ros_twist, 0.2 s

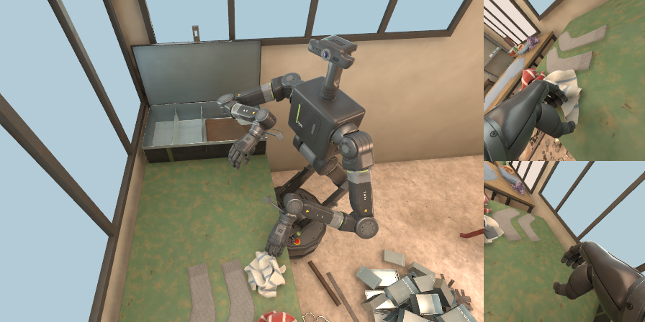R 403 7 1058, 33 11 -94, 88 32 35, 44, tips 15 17 124, 21 76 125, 4 77 125, -12 77 121, -28 79 110. L 409 314 845, 7 4 -100, -83 -55 -9, 44, tips 15 -17 125, 21 -76 125, 4 -76 125, -12 -76 122, -27 -79 109. Base. Camera 719 642 1933, -29 -57 -77, -89 45 0

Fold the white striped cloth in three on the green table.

right_twist: {linear: {x: 0.000, y: 0.000, z: 0.000}, angular: {x: 0.00, y: 0.00, z: 0.00}}
right_gripper: {position: 0.044}
right_thumb: {thumb_x: 0.000, thumb_y: 0.000, thumb_z: 0.000}
right_index: {index_x: 0.000, index_y: 0.000, index_z: 0.000}
right_middle: {middle_x: 0.000, middle_y: 0.000, middle_z: 0.000}
right_ring: {ring_x: 0.000, ring_y: 0.000, ring_z: 0.000}
right_little: {little_x: 0.000, little_y: 0.000, little_z: 0.000}
left_twist: {linear: {x: 0.014, y: 0.021, z: -0.039}, angular: {x: -0.05, y: 0.10, z: 0.10}}
left_gripper: {position: 0.044}
left_thumb: {thumb_x: 0.000, thumb_y: 0.000, thumb_z: 0.000}
left_index: {index_x: 0.000, index_y: 0.000, index_z: 0.000}
left_middle: {middle_x: 0.000, middle_y: 0.000, middle_z: 0.000}
left_ring: {ring_x: 0.000, ring_y: 0.000, ring_z: 0.000}
left_little: {little_x: 0.000, little_y: 0.000, little_z: 0.000}
cmd_vel: {linear: {x: 0.000, y: 0.000}, angular: {z: 0.00}}
